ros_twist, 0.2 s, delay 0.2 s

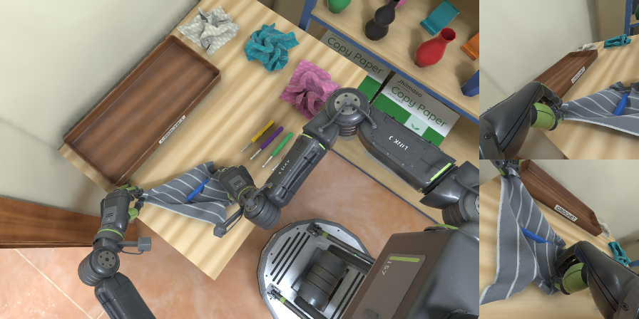R 482 -17 16, 4 -1 -100, 94 -34 4, 17, tips 16 31 124, 21 62 125, 4 63 125, -13 63 121, -27 65 110. L 649 152 70, 0 -40 -92, -77 59 -26, 0, tips 16 -44 122, 21 -57 125, 4 -54 124, -12 -52 122, -27 -54 109. Base. Camera 375 97 933, 14 -21 -97, -81 -59 1

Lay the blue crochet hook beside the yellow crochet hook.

right_twist: {linear: {x: -0.002, y: -0.002, z: -0.001}, angular: {x: 0.00, y: 0.00, z: 0.00}}
right_gripper: {position: 0.018}
right_thumb: {thumb_x: 0.000, thumb_y: 0.000, thumb_z: 0.000}
right_index: {index_x: 0.000, index_y: 0.000, index_z: 0.000}
right_middle: {middle_x: 0.000, middle_y: 0.000, middle_z: 0.000}
right_ring: {ring_x: 0.000, ring_y: 0.000, ring_z: 0.000}
right_little: {little_x: 0.000, little_y: 0.000, little_z: 0.000}
left_twist: {linear: {x: 0.000, y: 0.000, z: 0.000}, angular: {x: 0.00, y: 0.00, z: 0.00}}
left_gripper: {position: 0.000}
left_thumb: {thumb_x: 0.000, thumb_y: 0.000, thumb_z: 0.000}
left_index: {index_x: 0.000, index_y: 0.000, index_z: 0.000}
left_middle: {middle_x: 0.000, middle_y: 0.000, middle_z: 0.000}
left_ring: {ring_x: 0.000, ring_y: 0.000, ring_z: 0.000}
left_little: {little_x: 0.000, little_y: 0.000, little_z: 0.000}
cmd_vel: {linear: {x: 0.000, y: 0.000}, angular: {z: 0.00}}
